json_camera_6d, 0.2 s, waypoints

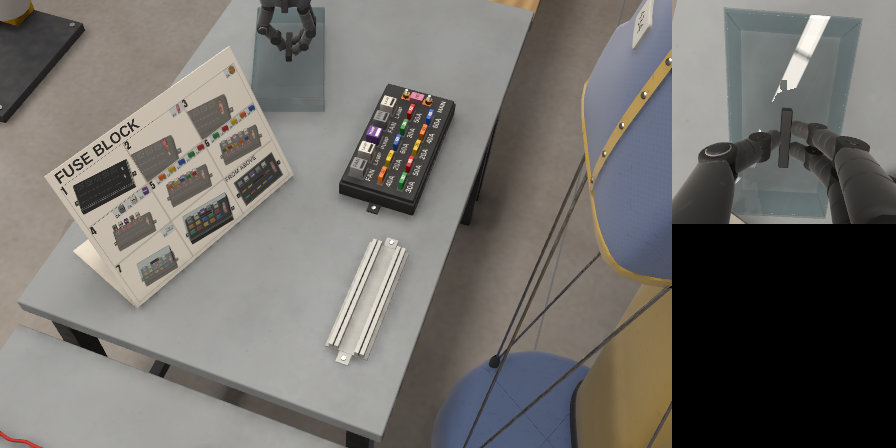R -107 -409 1737, 0 58 81, 100 -1 1, 8, tips 0 -14 176, 15 16 177, -15 16 178. Base. Camera 1251, 0 -58 -81
{"arm": {"position": [-0.107, -0.409, 1.737], "rotation": [-0.011, -0.814, 0.581, 1.000, -0.008, 0.007], "gripper": 0.008, "thumb": [0.000, -0.014, 0.176], "index": [0.015, 0.016, 0.177], "middle": [-0.015, 0.016, 0.178]}, "base": [0.000, 0.000, 0.000]}

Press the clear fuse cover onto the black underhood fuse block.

{"arm": {"position": [-0.107, -0.419, 1.722], "rotation": [-0.009, -0.815, 0.579, 1.000, -0.009, 0.003], "gripper": 0.000, "thumb": [0.000, 0.008, 0.164], "index": [0.015, -0.003, 0.170], "middle": [-0.015, -0.003, 0.170]}, "base": [0.000, 0.000, 0.000]}
